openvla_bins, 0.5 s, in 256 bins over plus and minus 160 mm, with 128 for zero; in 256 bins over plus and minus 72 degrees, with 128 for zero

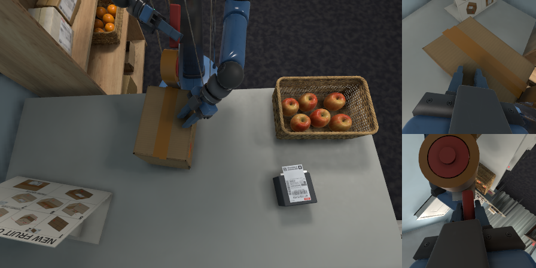R -82 -336 717, 82 56 11, 11 -33 94, 28. L -57 -48 717, -63 53 58, -45 -85 29, 30. Base. Camera 879, -3 -30 -95

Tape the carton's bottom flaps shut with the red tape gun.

124 117 125 140 129 128 1 128 128 128 128 128 128 80 128 128 128
